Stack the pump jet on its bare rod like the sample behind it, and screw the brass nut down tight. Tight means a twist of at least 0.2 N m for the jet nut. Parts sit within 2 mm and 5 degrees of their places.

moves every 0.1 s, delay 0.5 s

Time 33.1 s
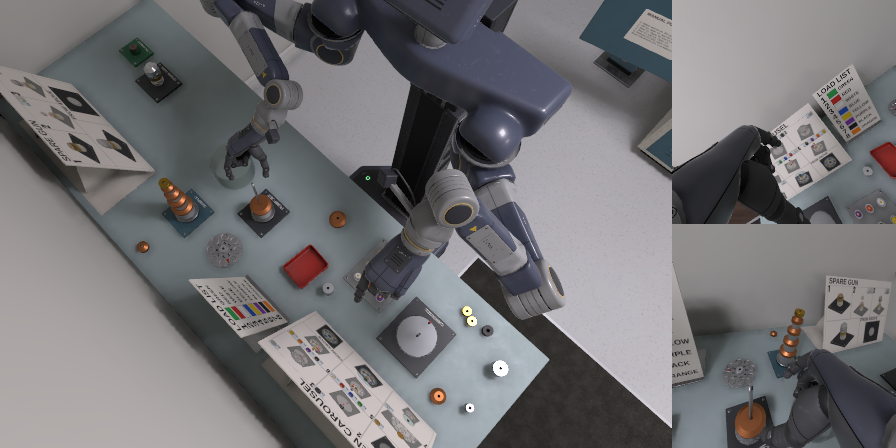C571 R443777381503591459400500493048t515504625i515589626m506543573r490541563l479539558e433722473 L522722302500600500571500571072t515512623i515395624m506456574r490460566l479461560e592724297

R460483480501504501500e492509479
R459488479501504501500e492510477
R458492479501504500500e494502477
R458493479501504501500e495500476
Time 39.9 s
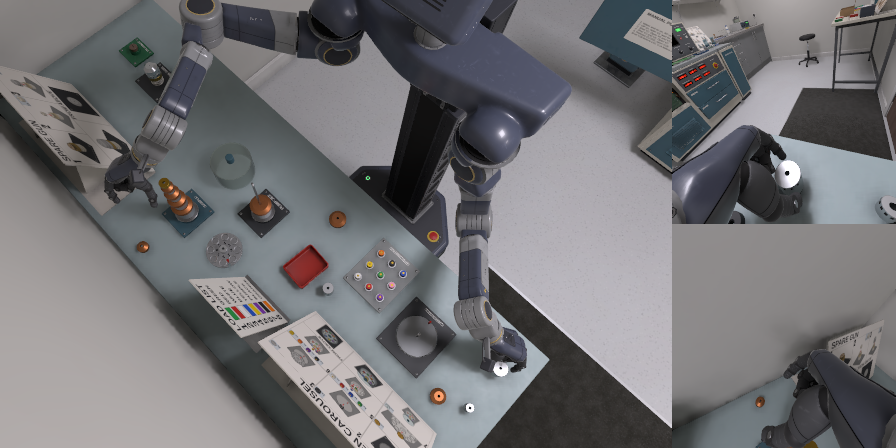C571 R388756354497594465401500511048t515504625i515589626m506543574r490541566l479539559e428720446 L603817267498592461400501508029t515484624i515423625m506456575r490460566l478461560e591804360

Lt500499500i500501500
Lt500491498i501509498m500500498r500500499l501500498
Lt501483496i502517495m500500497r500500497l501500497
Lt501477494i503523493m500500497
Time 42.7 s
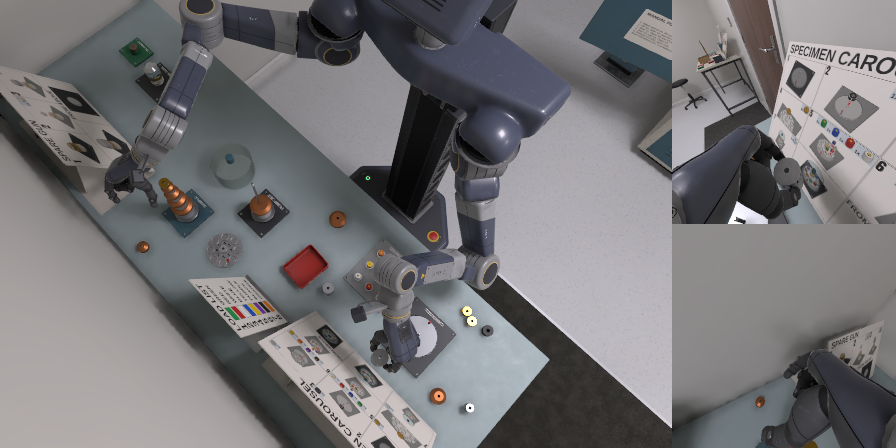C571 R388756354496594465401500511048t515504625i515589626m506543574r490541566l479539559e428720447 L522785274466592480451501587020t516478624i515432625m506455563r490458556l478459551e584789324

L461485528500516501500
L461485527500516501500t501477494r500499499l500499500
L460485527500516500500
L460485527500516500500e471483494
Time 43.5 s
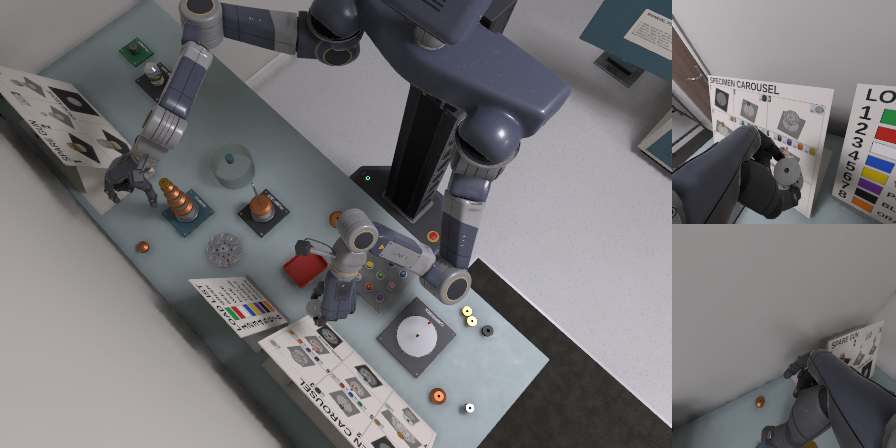C571 R388756354496594465401500511048t515504625i515589626m506543574r490541566l479539559e428720447 L486772299461592499498500600020t516478624i515432625m506455563r490457556l478458551e561778314

L469489537500517500500e476487504
L473490541500517501500e479489505
L478492544500517501500e481492507
L483495547500518501500
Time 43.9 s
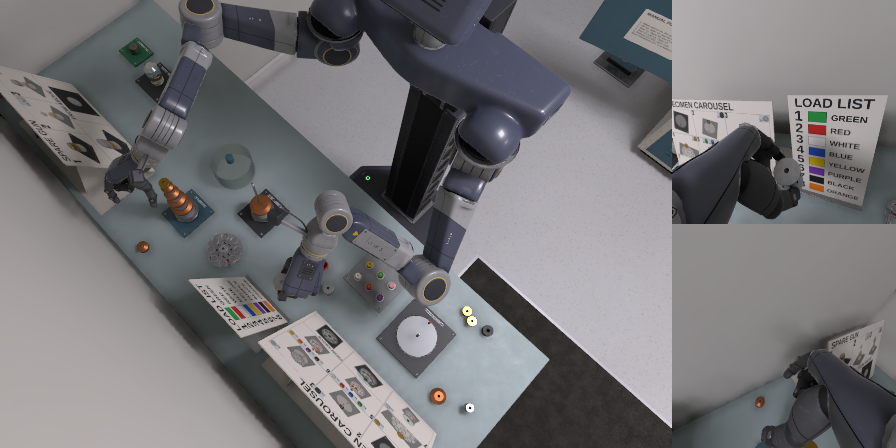C571 R388756354497594465401500511048t515504625i515589626m506543574r490541566l479539559e428720447 L467766312462592508523500597020t515478624i515432625m506455563r490457556l478458551e548771313

L488497548500518501500
L493499549500517500500
L497500550501516500500
L499501549501515500500e488499511
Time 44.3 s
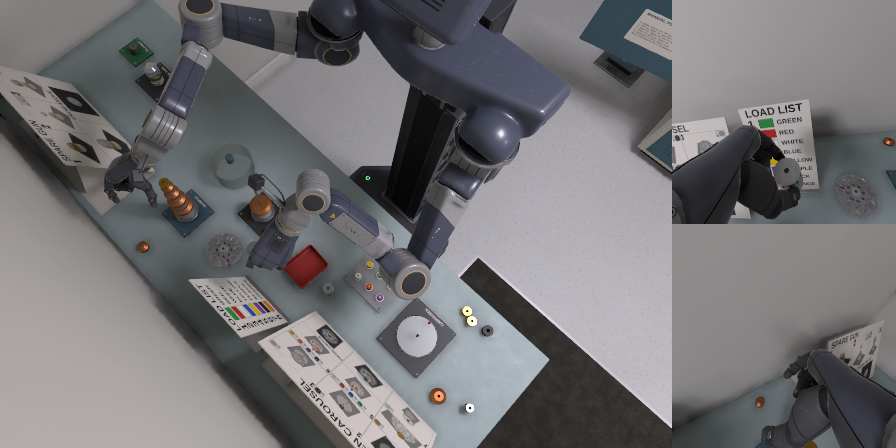C571 R388756354497594465401500511048t515504625i515589626m506543574r490541566l479539559e428720447 L455762331466592518547500588020t515478624i515432625m506455563r490457556l478458551e538765316

L500501546500514500500e489499510
L501501537500512501500e491500509
L502501528500509501500e494501507
L502500515
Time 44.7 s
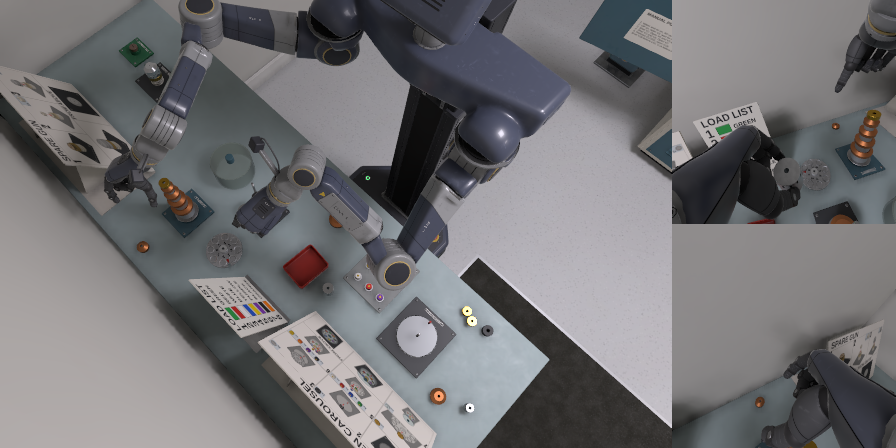C571 R388756354497594465401500511048t515504625i515589626m506543574r490541566l479539559e428720447 L451762350471592525567500575020t515478624i515432625m506455563r490457556l478458551e532765320

L502499504501501500500
Lt501477494i504522493
hold
hold
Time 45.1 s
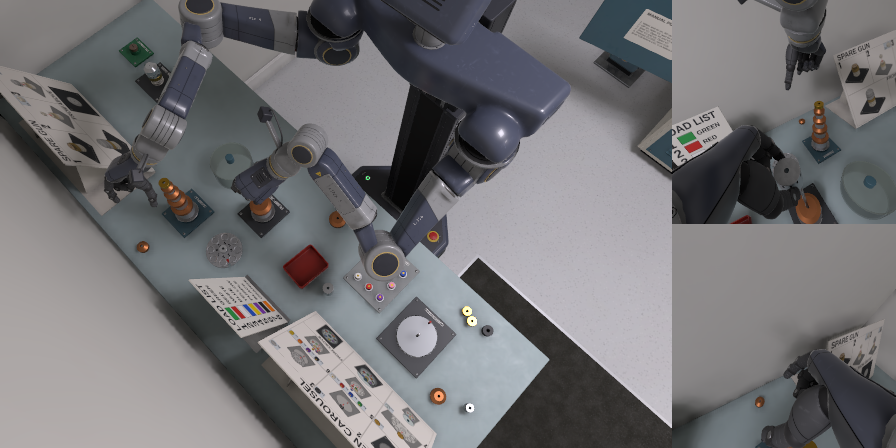C571 R388757354497594465401500511048t515504625i515589626m506543574r490541566l479539559e428720447 L450763370477592531581501559020t515478624i515432625m506455563r490457556l478458551e526765326

hold
hold
L502499499
hold
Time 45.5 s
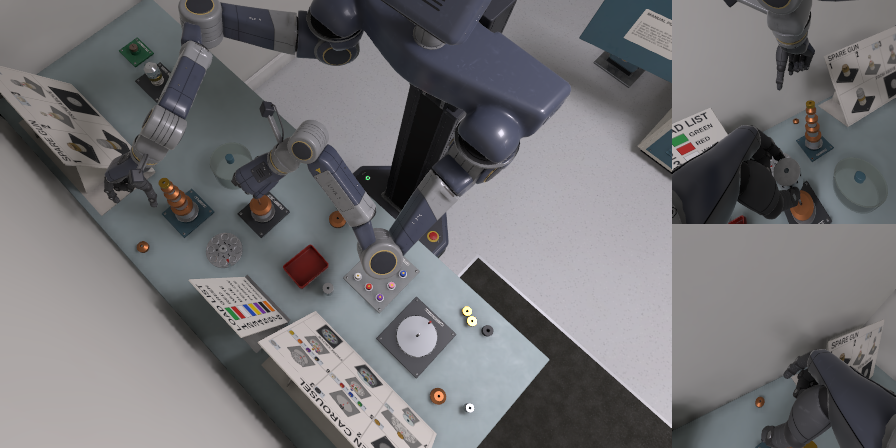C571 R388756354497594465401500511048t515504625i515589626m506543574r490541566l479539559e428720447 L450763372477592532581500558020t515478624i515432625m506455563r490457556l478458551e526765326

hold
hold
L502504500
L502509500
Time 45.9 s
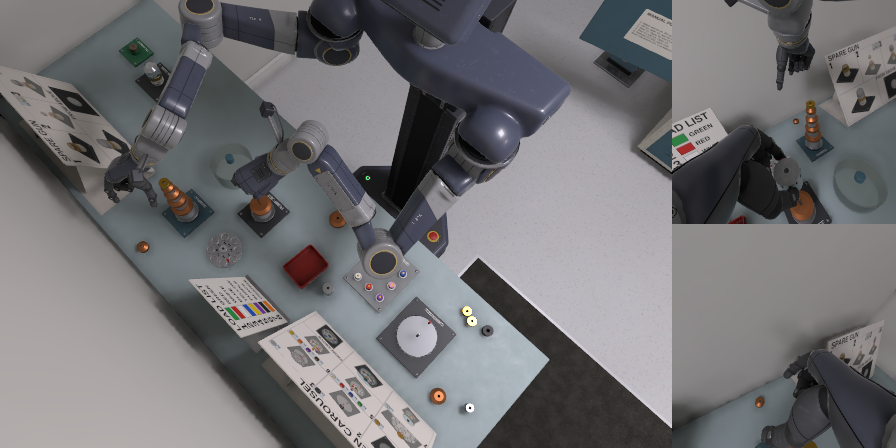C571 R388756354497594465401500511048t515504625i515589626m506543574r490541566l479539559e428720447 L450763371477592532581500558019t514478624i516432625m506455563r490457556l478458551e526765326

L502511500
L502510499
L502511499
L501513500
L501521500
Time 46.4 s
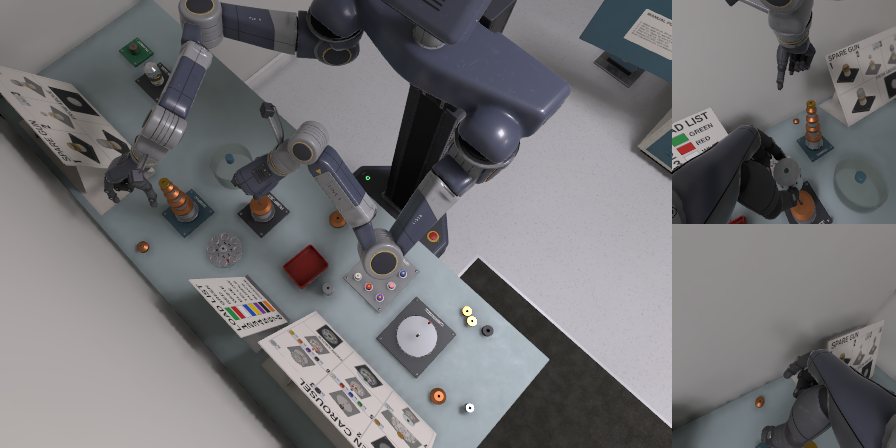C571 R388756354497594465401500511048t515504625i515589626m506543574r490541566l479539559e428720447 L451764371477592532581500558019t514478624i516432625m506455563r490457556l478458551e527766326

L502529500t504477494e515516500
L502536500
L502539500
L502539500
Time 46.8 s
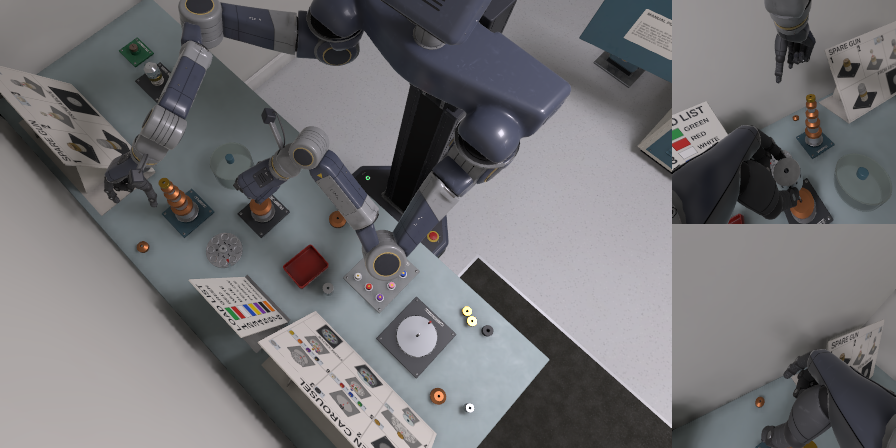C571 R388756354497594465401500511048t515504625i515589626m506543574r490541566l479539559e428720447 L451769371477592532581500558019t514478624i516432625m506455563r490457556l478458551e530770326

L502536500
L501529501e513511503
L501520501
L502510500
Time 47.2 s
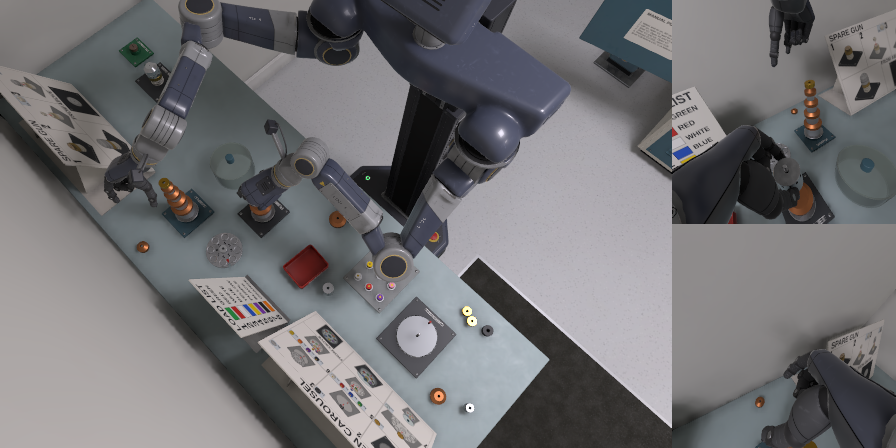C571 R388756354497594465401500511048t515504625i515589626m506543574r490541566l479539559e428720447 L451784371477592532581500558019t515478624i516432625m506455563r490457556l478458551e538779328

hold
hold
Lt502483496i502517496
Lt501494499i501506499
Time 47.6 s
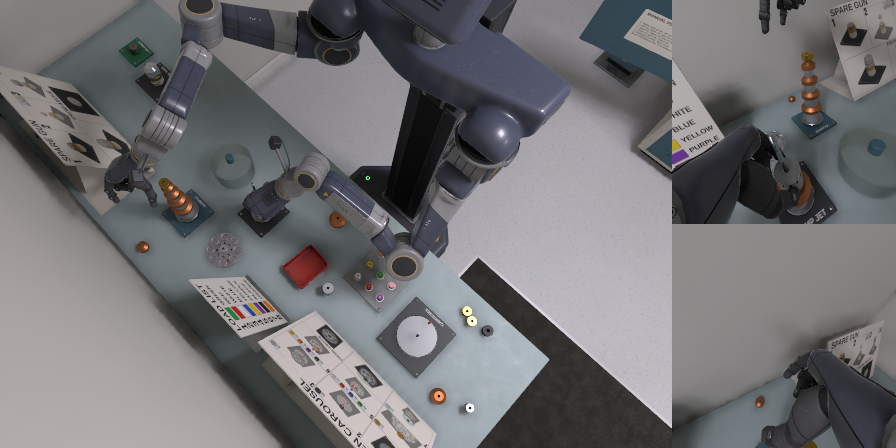C571 R388756354497594465401500511048t515504625i515589626m506543574r490541566l479539559e428720447 L450798371477592532581500558019t515478624i516431625m506455563r490457556l478458551e544785330

L502498500t500501500i500499500
L502497498t500502500i500498500
L506493493t500503500i500497500
L512488487500501500500t500504500i500497500
L522486483t500511500i500488500m500501505r500501504l501502502
L530489482500502500500t500513500i500486500m500502507l500501503
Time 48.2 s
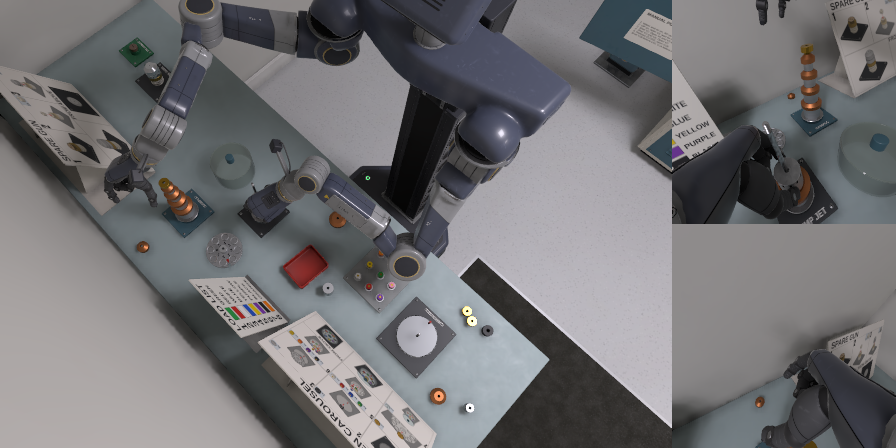C571 R388756354497594465401500511048t515504625i515589626m506543574r490541566l479539559e428720447 L451800371477592532581500558020t516478624i516430626m506455563r490457556l478458551e544785330

L537499488499506500500m500502508r500502507l501502506e534511496
L543509497499509499500m500500506l500501504e542515502
L545514502500509499500m500499505r500500504e547519512
L543516504500509499500r500500502l500500502e549519520
